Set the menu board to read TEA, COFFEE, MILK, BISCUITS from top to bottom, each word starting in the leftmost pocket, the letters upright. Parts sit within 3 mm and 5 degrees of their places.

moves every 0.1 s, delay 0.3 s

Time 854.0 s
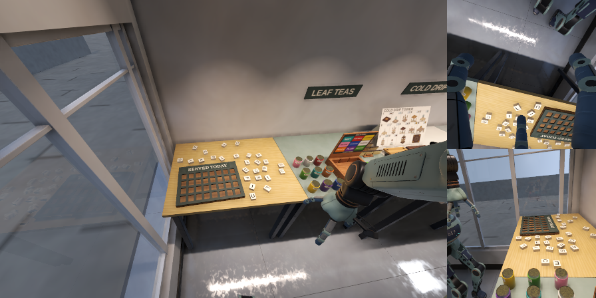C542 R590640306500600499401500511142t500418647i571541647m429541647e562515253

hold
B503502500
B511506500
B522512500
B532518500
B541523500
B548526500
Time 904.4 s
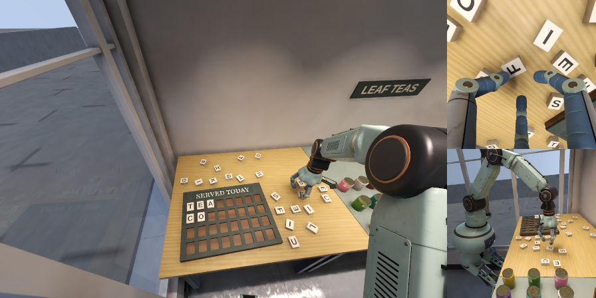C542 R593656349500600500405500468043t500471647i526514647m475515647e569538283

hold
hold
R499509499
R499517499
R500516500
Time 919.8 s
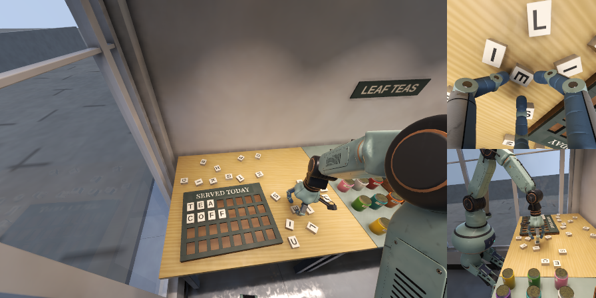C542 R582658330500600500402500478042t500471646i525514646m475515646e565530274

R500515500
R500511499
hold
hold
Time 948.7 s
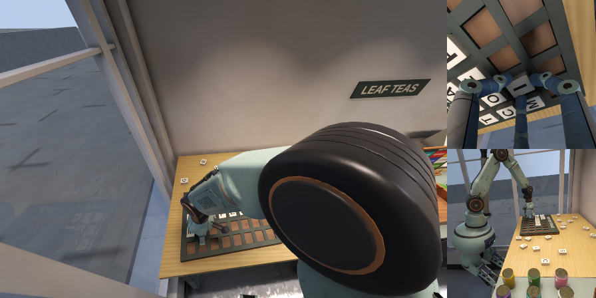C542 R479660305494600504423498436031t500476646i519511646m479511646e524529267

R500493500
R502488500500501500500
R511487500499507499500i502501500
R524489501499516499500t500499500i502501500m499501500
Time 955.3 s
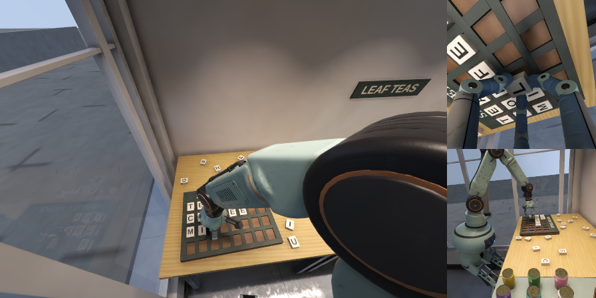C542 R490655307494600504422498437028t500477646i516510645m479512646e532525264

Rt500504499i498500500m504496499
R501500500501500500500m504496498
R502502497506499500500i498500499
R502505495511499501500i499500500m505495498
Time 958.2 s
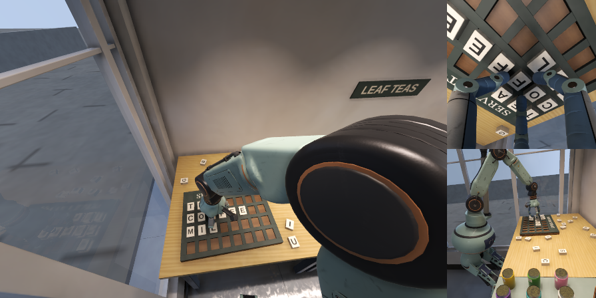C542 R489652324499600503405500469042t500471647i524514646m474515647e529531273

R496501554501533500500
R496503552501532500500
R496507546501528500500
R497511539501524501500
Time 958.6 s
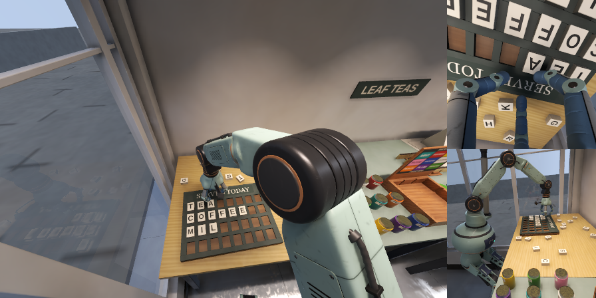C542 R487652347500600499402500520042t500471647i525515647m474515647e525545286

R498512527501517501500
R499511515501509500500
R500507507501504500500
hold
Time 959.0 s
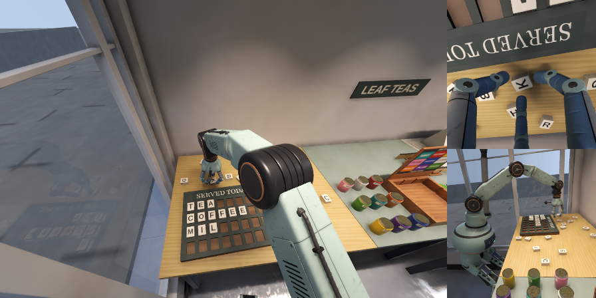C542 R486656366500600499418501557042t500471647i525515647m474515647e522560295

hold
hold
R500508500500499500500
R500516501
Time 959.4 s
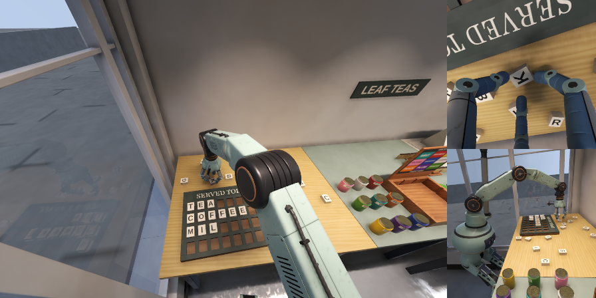C542 R486658369500600500422500562042t500471647i525515647m474515647e521562296

R500515501500499500500
R500510500
R500505499
hold
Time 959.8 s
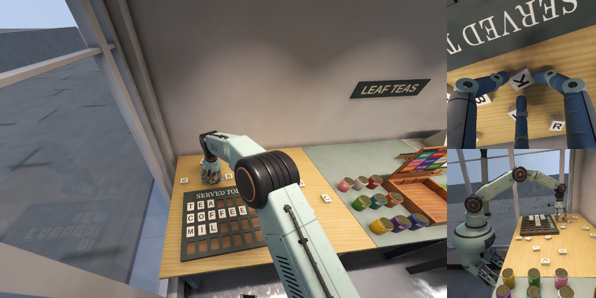C542 R486663369500600500421500561042t500471647i525515647m474515647e521565298

hold
hold
Rt500505500i496498500m504498500
hold
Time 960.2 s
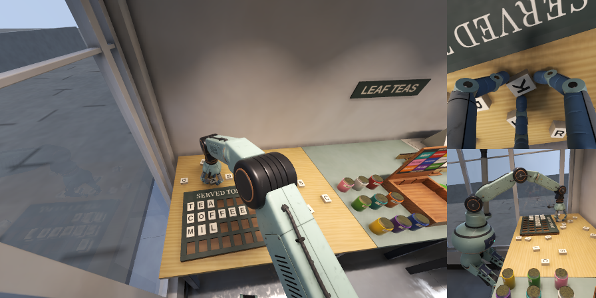C542 R486665369500600500421500561042t500471647i525515647m474515647e521565298

Rt500505500i496498500m504498500
Rt500505500i496497500m504497500
Rt500502499i497498499m503498499
Rt500505498i493496497m507496497
Rt500508496i490494495m510494495
hold
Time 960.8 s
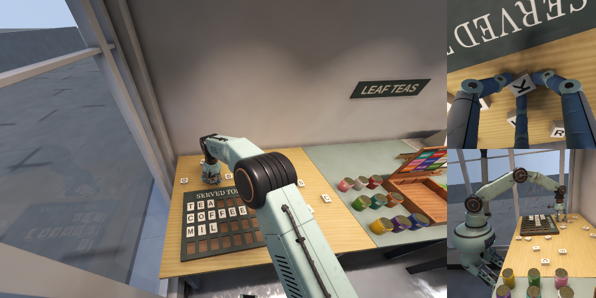C542 R486664369500600500421500561034t500476647i522513647m478513647e521565298

R500494500
R500483500
R502475494501496500500i491495496m509494496
R505475482500489500500
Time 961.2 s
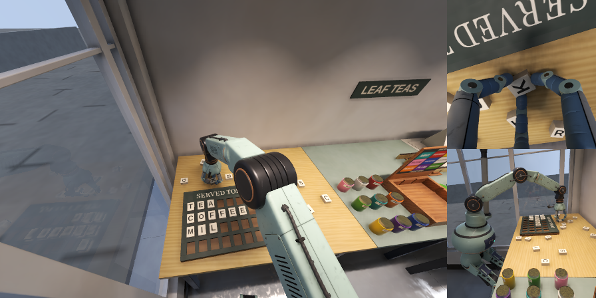C542 R486664369500600500421500561032t500477646i521512646m479512646e521565297

R508478466500478500500t500508497m510494496
R512484450500468499500
R515490441500463499500
R515495437500460500500
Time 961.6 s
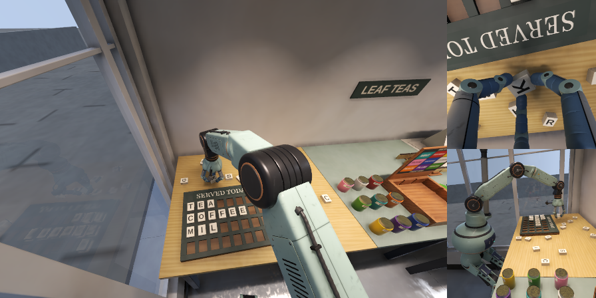C542 R488653361500600501411499545032t500477646i521512646m479512646e524552291

R515500438500460501500
R515502439502460501500
R514504442503463501500
R513508449502468501500
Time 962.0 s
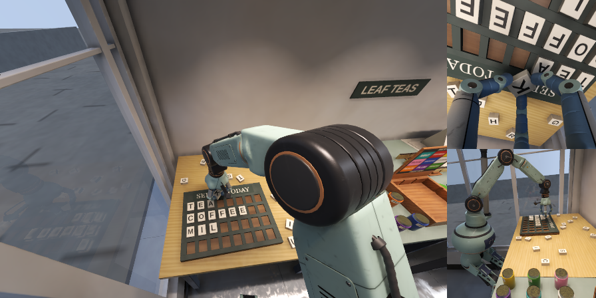C542 R494650337499600502400499495032t500477646i521512646m479512646e529536279

R510510461501475501500
R506508476501484501500
R503505488500492500500
hold
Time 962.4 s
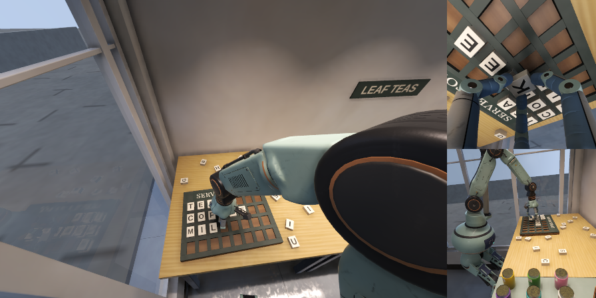C542 R500653314495600505416498445032t500477646i521512646m479512646e536524266

hold
R500500500i491494496m509493496
hold
R500504501
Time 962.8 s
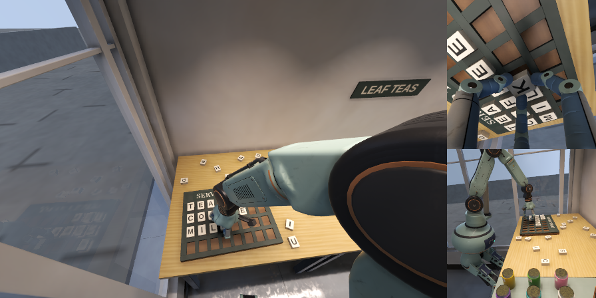C542 R501654309494600504423498436032t500477646i521512646m479512646e537523263

R500510502
R500511502499501500500
R500508500
R501505499
R502503499
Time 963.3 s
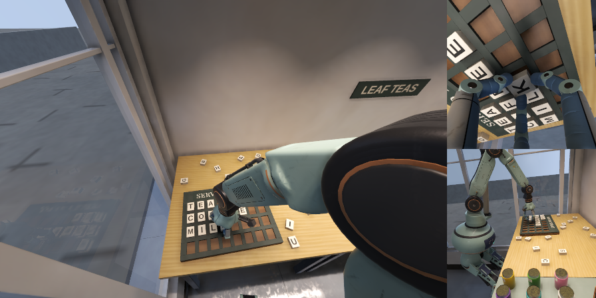C542 R501657309494600504423498437032t500477646i521512646m479512646e536525266

R501503500
R500502500
R500501500
hold
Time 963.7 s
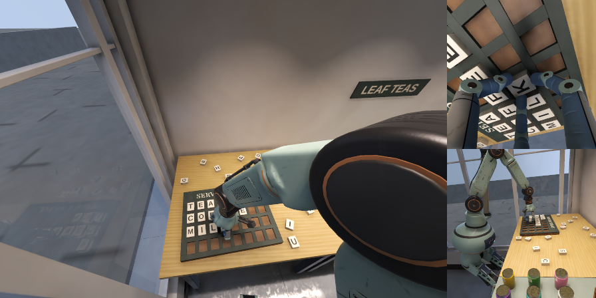C542 R501659309494600503422498437031t500477646i521512646m479512646e535525267

hold
R500500500500499500500t500504498i495497498m505496498
Rt500501500i499500500m501500500
Rt500498500i502501500m498501500
R500498500t500496500i504502500m497502500
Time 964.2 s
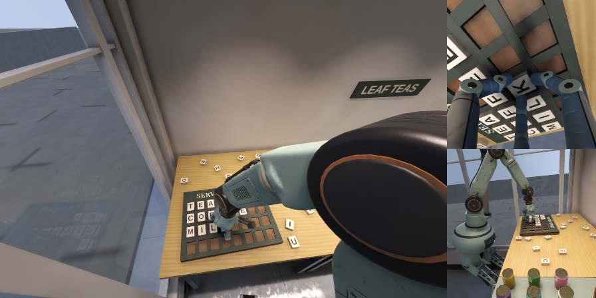C542 R501660309494600504422498437031t500477646i521512646m479512646e535526267

R500493500
R500488502i502501500
R501487511500502500500t500499500i501501500
R502489522499505498500t500499500i501501500
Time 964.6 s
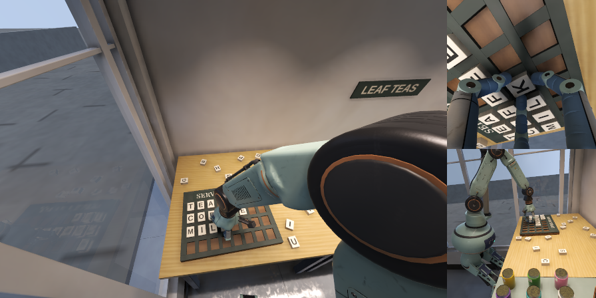C542 R501659309494600503423498436038t500473646i523513646m476514646e536525266

R503491538498509497500m499501500
R504492551497512497500
R505494557498513497500
R505497557499513498500
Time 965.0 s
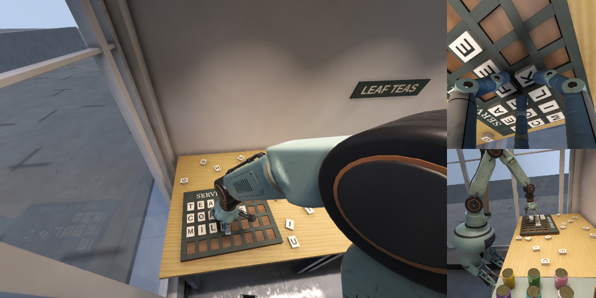C542 R502654314495600503421498439041t500471646i525514646m475514646e537525266

R505499557500513499500
R505501556500513500500
R505502556501513500500
R505503556501513500500
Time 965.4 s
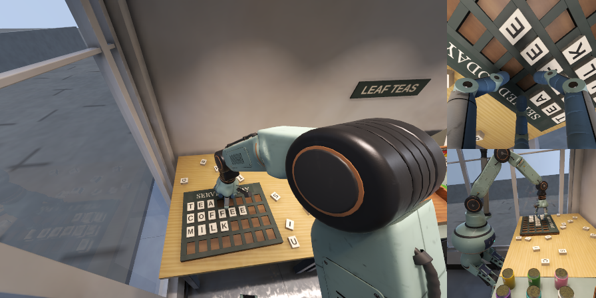C542 R504652341500600500409500458042t500471646i525514646m475515647e534536281

R504506549501512500500
R503511540501509500500
R502512528501506500500
R501511518501504500500
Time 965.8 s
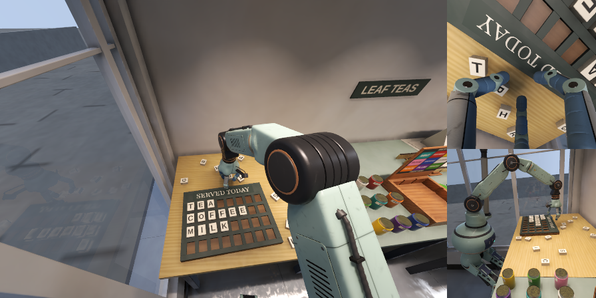C542 R506653365500600499403500477042t500471646i525514646m474515647e532552294

R500506508
R500502502
hold
hold
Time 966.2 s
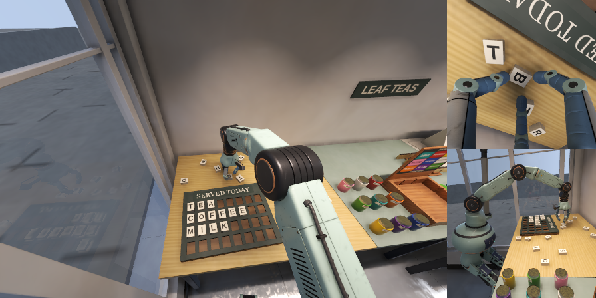C542 R507658376500600499401500485042t500471646i525514646m474515647e532562299

R499509500501501500500
R499517500
R500516500
R500510500
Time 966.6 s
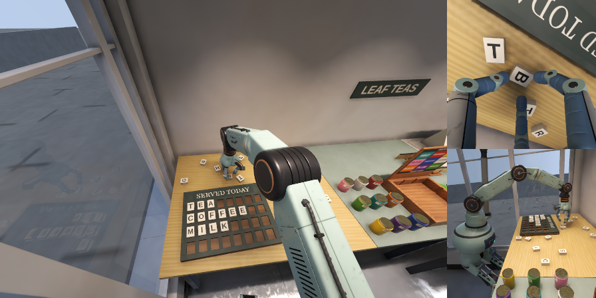C542 R507658376500600500401500485042t500471646i525514646m474515647e532562299

R500505500
R500502500
hold
hold
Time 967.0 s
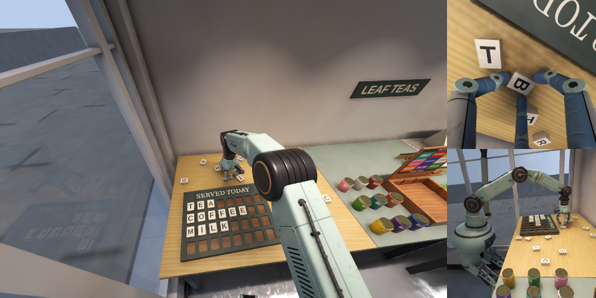C542 R507665376500600501401500486042t500471646i525514646m474515647e531565301

Rt500504500i497498500m504497500
hold
Rt500504500i497498500m504497500
Rt500504500i497498500m504498500
Rt500504500i497498500m504498500
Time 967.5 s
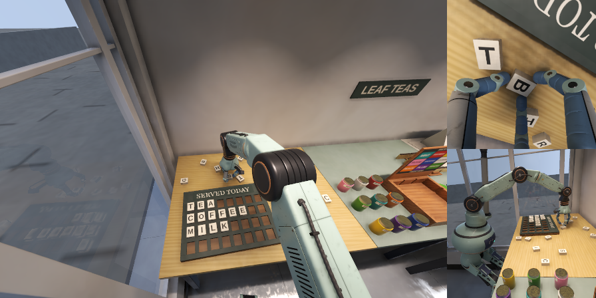C542 R507665376500600501401500486037t500474646i523513646m477513647e531565301

Rt500501499i498499499m503498498
Rt500504498i493497497m507496497
Rt500507497i489494495m511494495
R500498500t500508497
R500488500
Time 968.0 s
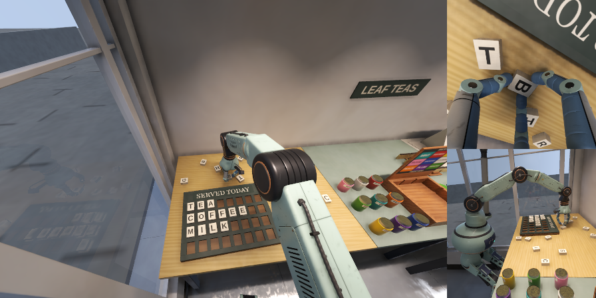C542 R507665376500600501401500486032t500476646i522512646m479511646e531565301

R499478498500501500500
R496474489500505500500
R491476478499511500500i490495496
R484481465499519500500
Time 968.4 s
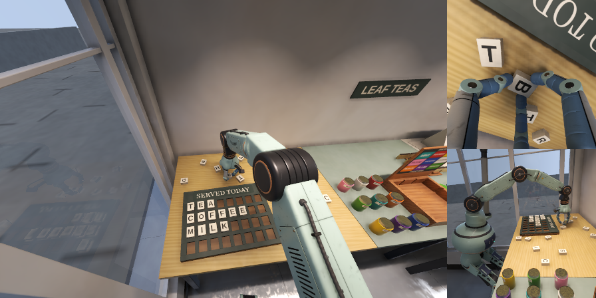C542 R506660376500600501401500487031t500477646i521512646m480511646e531562299

R479488453500525500500
R476493447500527500500
R476497446499527501500
R477499447499528501500
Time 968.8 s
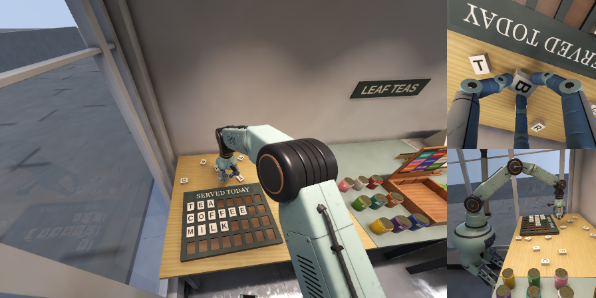C542 R500652361500600501401500513031t500477646i521512646m480511646e530548290

R477499447499528501500
R477500448499527501500
R476501447500528502500
R477501448500528502500
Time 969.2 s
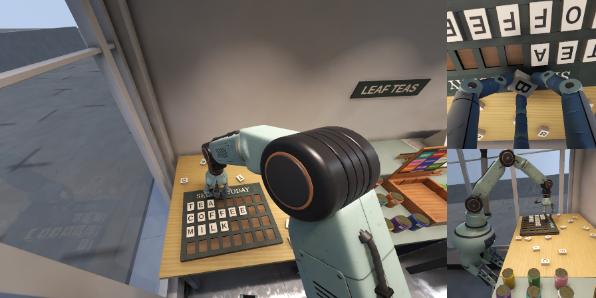C542 R490651338500600501414499552031t500477646i521512646m480511646e528536278

R478501449500527502500
R477502448500527503500
R477503448500527504500
R480505454499524503500
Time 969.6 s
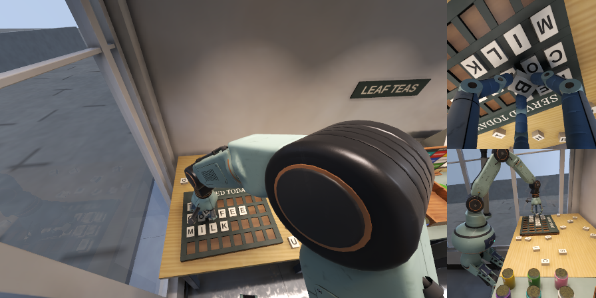C542 R480651315498600503443497582031t500477646i521512646m480511646e526528268

R484507463499520502500
R488508474499515502500
R492507484500509502500
R497504493
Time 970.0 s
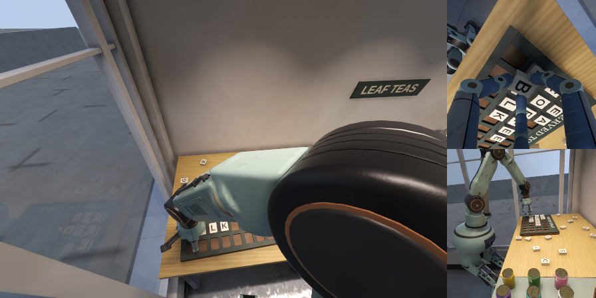C542 R472653296496600504472495596031t500477646i521512646m480511646e524525262

hold
R500500500499500500500i490496496m511496495
hold
hold
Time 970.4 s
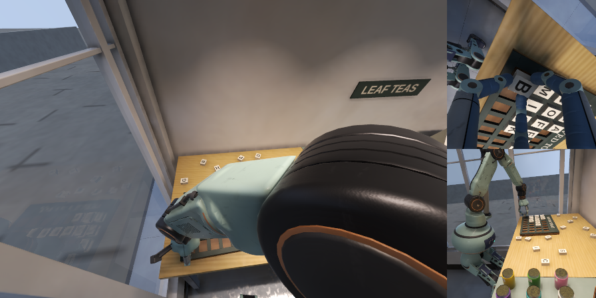C542 R469655290495600505484494598031t500477646i521512646m480511646e522525260

R501506502
R502512502500499499500
R501512501
R500507500
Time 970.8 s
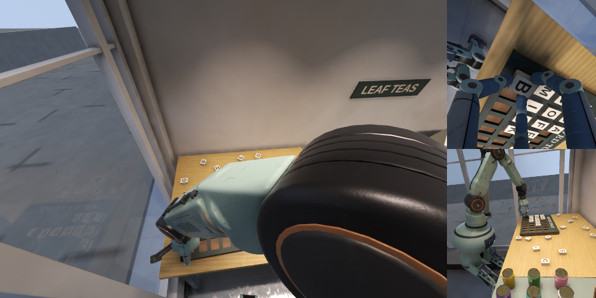C542 R469656290495600504484495599031t500477646i521512646m480512646e521526260

R502504499
R502503499
R501503499
R500503500t500506498i488496496m508495497
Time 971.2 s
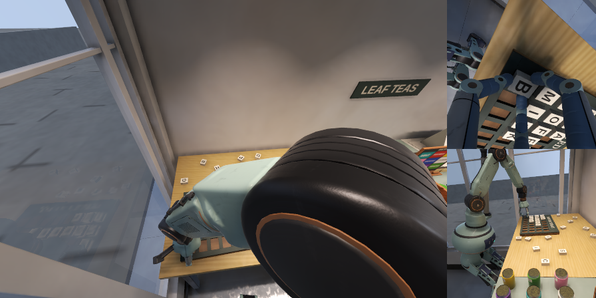C542 R470659291495600504483495598031t500477646i522512646m480512646e520527262

hold
R501502500
hold
hold
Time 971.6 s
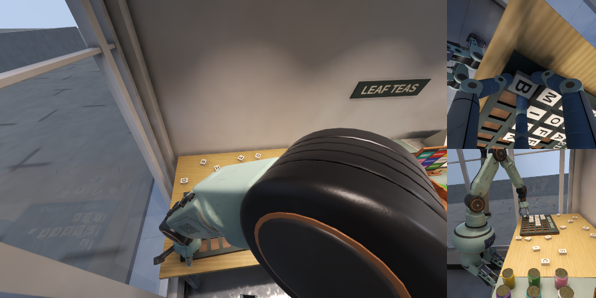C542 R470660290495600505483495598030t500477646i522511646m481511645e519528262

R501499500
R501496500
R500494500
R500493500
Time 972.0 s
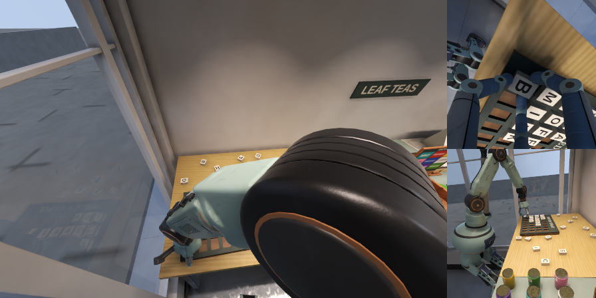C542 R470659290495600505483495598030t500477646i522512646m481511645e520527262

R500495500m510497497
hold
R500499500
hold
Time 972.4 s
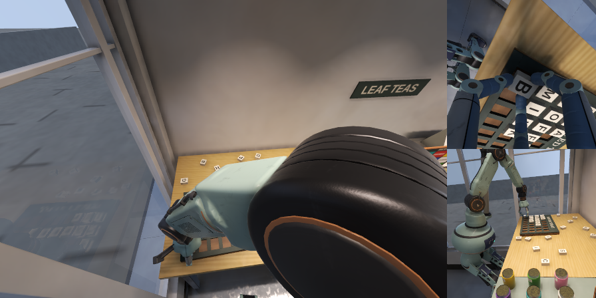C542 R470657290496600504483495598030t500478646i521512646m480511646e521526261

R500500500
R499502500499500503500m511497496
R499504500498500506500
R500504500499500505500
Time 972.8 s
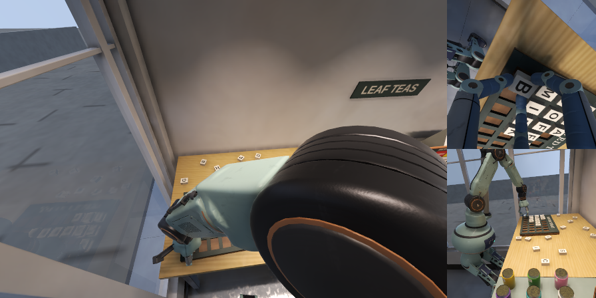C542 R470657290496600504483495598030t500478646i521512646m480511646e521526261

R501504500
R501503499
R502502499
R501502500498500498500
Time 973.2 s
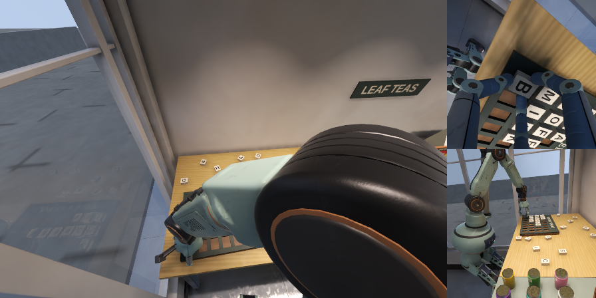C542 R470659290489599503483495598030t500478646i521512646m480511646e522526262

R499503500497500496500
Ri488495495
R500501500
hold
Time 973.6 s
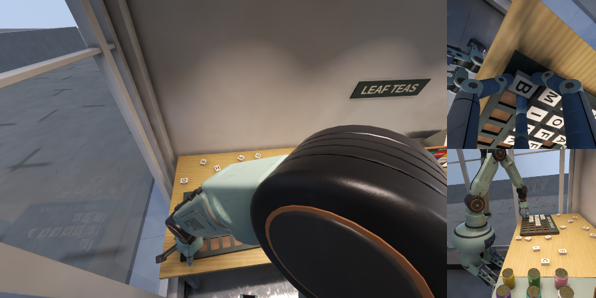C542 R470660290492600500483498599030t500478646i521512646m480511646e521528263

hold
Rt500504498i491496496m508498497
R500501500500499500500t500501499i497499499m503499499
Rt500499500i501501500m499501500
R500499500t500497500i502502500m497502500
R500494500t500496500i503502500m496503500
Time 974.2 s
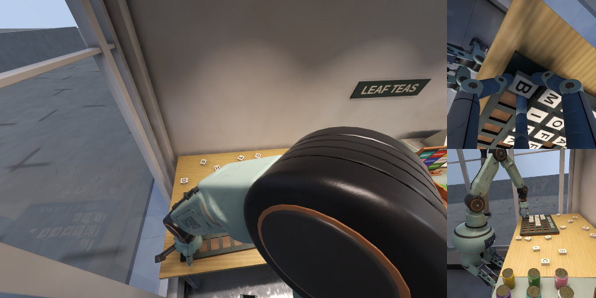C542 R470660290493600500483499598031t500478646i521512646m480511646e520528263

R502488501m497502500
R512486504500500499500t500497500i501500500
R525487508500499499500m498501500
R542490513500498498500t500498501
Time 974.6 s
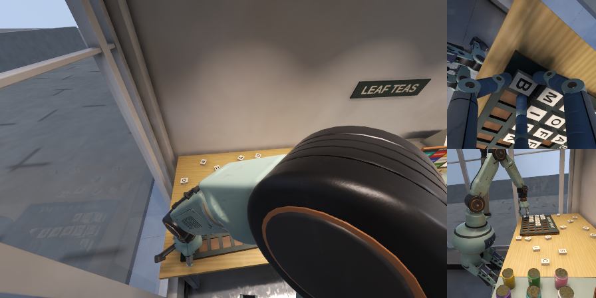C542 R471657290493600500482499598039t500474646i525515646m476514646e522526262

R554493517500498497500
R559496518500498497500
R561498519500498496500
R562499519500498496500i501500501m500500501
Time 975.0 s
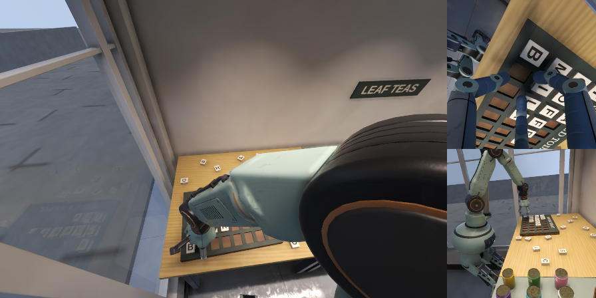C542 R488653296495600500480499598042t500471646i525514646m475515646e532522260

R561499519501497497500
R561499519501497498500
R561499519
R561500520500498499500
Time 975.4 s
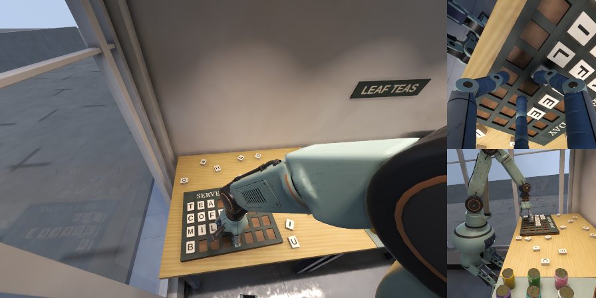C542 R515652304499600500476500597043t500471647i526514647m474515647e543520259

R561500520500497499500
R562501519500497498500
R563501519
R562501520500498499500
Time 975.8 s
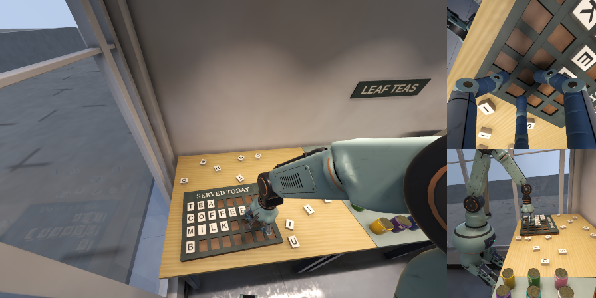C542 R538652311499600500473500596043t500471647i526514647m474515647e549519259

R561501520501497499500
R562502519
R560503518500498499500
R554507517500497499500
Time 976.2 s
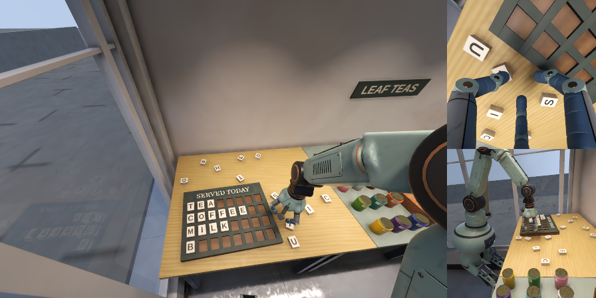C542 R565652320499600500470500595043t500471647i526514647m475515647e557522263

R545510515
R531512510
R518512506
R508507503500499499500
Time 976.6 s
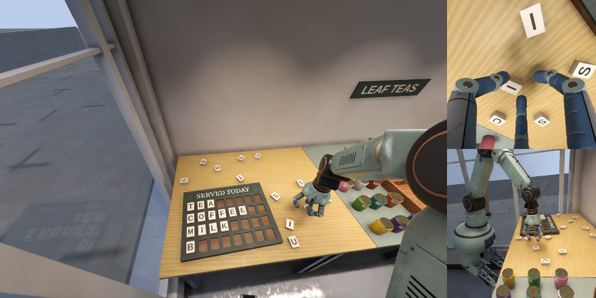C542 R591655328499600500466500594043t500471647i526514647m475515647e568529272

hold
hold
hold
R500509501
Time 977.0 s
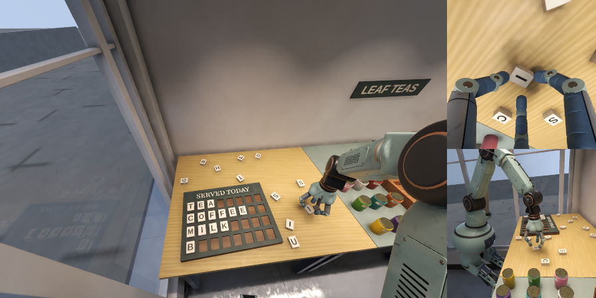C542 R596658330499600500465500594043t500471647i526514647m475515647e571532275

R501517501
R501516501
R500510500
R499505500
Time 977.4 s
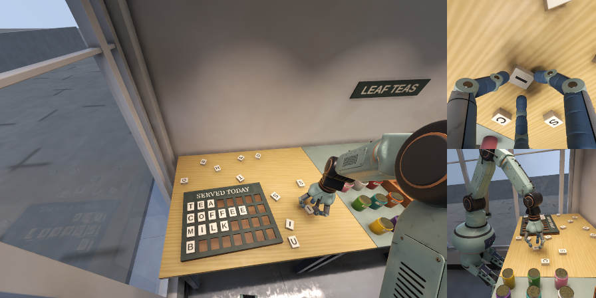C542 R597662330500600500465500594043t500471647i526514647m475515647e572534277

R500502500
hold
hold
Rt500505500i495497500m505497500
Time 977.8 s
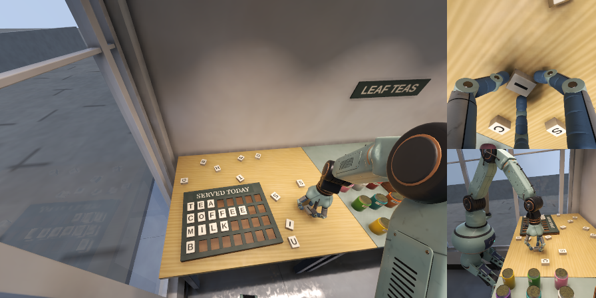C542 R597664330500600500465500594043t500471647i526514647m475515647e573535279

hold
Rt500505500i494497500m505497500
Rt500505500i494497500m505497500
Rt500502499i496498498m504498498
Rt500505498i492496496m508495496
